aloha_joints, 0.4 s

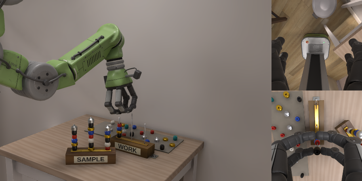R joints 48 -24 73 65 105 148 -72, 294 -522 944, -16 -18 -97, -75 67 0, 0, tips 18 -8 130, 18 5 130, -18 14 130, -18 -13 130. L joints -29 -13 87 38 120 148 -121, 459 -10 987, 0 0 -100, 0 -100 0, 126, tips 18 74 147, 18 -74 147, -18 -74 147, -18 74 147. Torso joints 743. Base. Camera -658 -377 1253, 96 -18 -23, -18 -98 3
[-0.500, -0.220, 1.522, 0.661, 2.096, 2.577, -2.116, 1.00, 0.018, 0.074, 0.147, 0.018, -0.074, 0.147, -0.018, -0.074, 0.147, -0.018, 0.074, 0.147, 0.830, -0.412, 1.276, 1.140, 1.826, 2.582, -1.260, 0.00, 0.018, -0.008, 0.130, 0.018, 0.005, 0.130, -0.018, 0.014, 0.130, -0.018, -0.013, 0.130, 0.743, 0.000, 0.000, 0.000]

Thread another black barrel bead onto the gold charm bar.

[-0.500, -0.220, 1.522, 0.661, 2.096, 2.577, -2.116, 1.00, 0.018, 0.074, 0.147, 0.018, -0.074, 0.147, -0.018, -0.074, 0.147, -0.018, 0.074, 0.147, 0.831, -0.398, 1.214, 1.167, 1.864, 2.537, -1.221, 0.00, 0.018, -0.006, 0.129, 0.018, 0.002, 0.129, -0.018, 0.010, 0.129, -0.018, -0.010, 0.129, 0.743, 0.000, 0.000, 0.000]
